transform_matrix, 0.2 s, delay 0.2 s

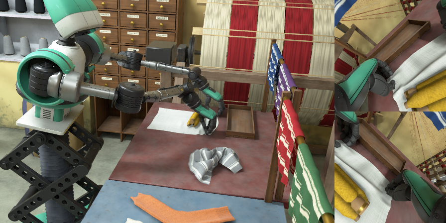R 633 119 814, 2 1 -100, 100 4 2, 0, tips 14 46 124, 22 50 126, 4 47 125, -12 47 122, -28 49 109. L 669 325 812, 4 0 -100, -98 20 -4, 16, tips 16 -36 121, 21 -66 124, 4 -69 124, -13 -69 122, -27 -71 110. Base. Camera 563 -1357 1513, -7 92 -39, 100 9 3
right matrix: -0.045 0.999 0.024 0.633 0.999 0.045 0.009 0.119 0.007 0.024 -1.000 0.814; gripper: 0.000; thumb: 0.014 0.046 0.124; index: 0.022 0.050 0.126; middle: 0.004 0.047 0.125; ring: -0.012 0.047 0.122; little: -0.028 0.049 0.109
left matrix: -0.198 -0.979 0.040 0.669 -0.980 0.198 -0.004 0.325 -0.004 -0.040 -0.999 0.812; gripper: 0.016; thumb: 0.016 -0.036 0.121; index: 0.021 -0.066 0.124; middle: 0.004 -0.069 0.124; ring: -0.013 -0.069 0.122; little: -0.027 -0.071 0.110
base: 0.000 0.000 0.000

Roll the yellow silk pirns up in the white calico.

right matrix: -0.045 0.999 0.023 0.633 0.999 0.044 0.008 0.119 0.007 0.023 -1.000 0.813; thumb: 0.018 0.065 0.115; index: 0.020 0.037 0.120; middle: 0.005 0.042 0.122; ring: -0.012 0.048 0.121
left matrix: -0.197 -0.979 0.042 0.670 -0.980 0.198 -0.003 0.325 -0.005 -0.041 -0.999 0.811; gripper: 0.031; thumb: 0.015 -0.023 0.124; index: 0.021 -0.070 0.126; middle: 0.004 -0.069 0.125; ring: -0.013 -0.070 0.122; little: -0.027 -0.071 0.109
